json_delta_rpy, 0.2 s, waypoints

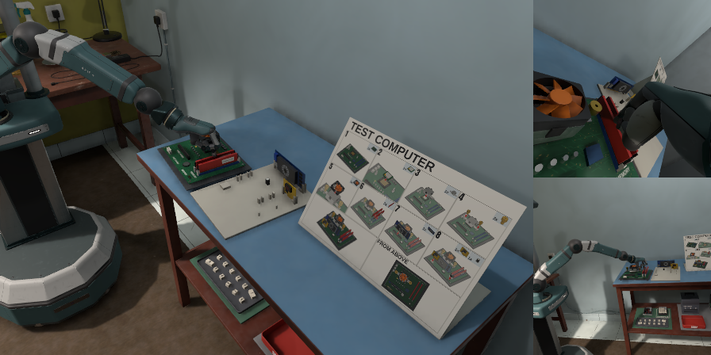R 675 495 64, 27 21 -94, 74 57 35, 0, tips 21 44 80, 17 48 124, 6 44 74. Base. Camera 1598 4 735, -65 48 -59, 60 80 0

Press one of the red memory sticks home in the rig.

{"arm": {"position": {"x": -1.2, "y": 0.2, "z": -23.0}, "rotation": {"roll": -1.0, "pitch": 1.0, "yaw": -0.1}, "thumb": {"thumb_x": 0.6, "thumb_y": 0.6, "thumb_z": 0.0}, "index": {"index_x": 0.0, "index_y": -0.7, "index_z": -0.1}, "middle": {"middle_x": 0.2, "middle_y": -0.7, "middle_z": 0.7}}}
